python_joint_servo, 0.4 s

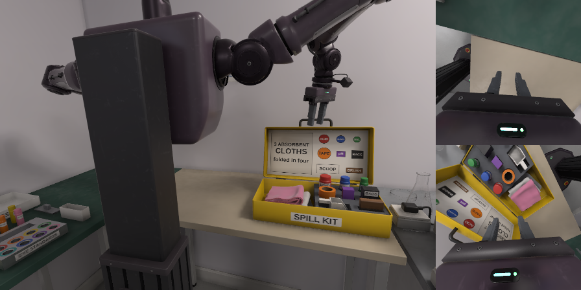R joints 11 119 -12 120 -66 27 73, 378 -407 330, 10 12 -99, -74 68 0, 42. L joints 99 70 -123 123 -68 -11 54, 348 290 133, 0 1 -100, 100 6 0, 30. Torso joints 818. Base. Camera -511 -298 450, 94 27 -22, 27 -96 -5
right.servo_j([0.200, 2.072, -0.217, 2.087, -1.157, 0.479, 1.278])
right.gripper.move(0.042)
left.servo_j([1.726, 1.217, -2.144, 2.152, -1.184, -0.188, 0.944])
left.gripper.move(0.030)
torso.move(0.818)
base.move(0.000, 0.000, 0.000)

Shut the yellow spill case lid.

right.servo_j([-0.087, 2.137, -0.022, 1.819, -1.094, 0.667, 0.938])
left.servo_j([1.726, 1.219, -2.144, 2.153, -1.184, -0.189, 0.944])
